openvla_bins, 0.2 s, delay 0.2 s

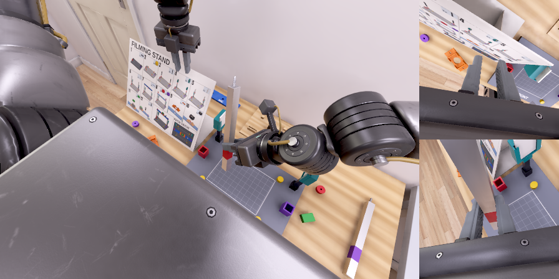R 57 14 475, -53 -2 85, 80 -36 49, 19. L -84 -225 548, 0 51 86, 94 29 -17, 22. Base. Camera 632, 0 -51 -86

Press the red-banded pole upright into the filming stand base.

107 120 152 151 117 114 0 128 128 128 128 128 128 50 128 128 128
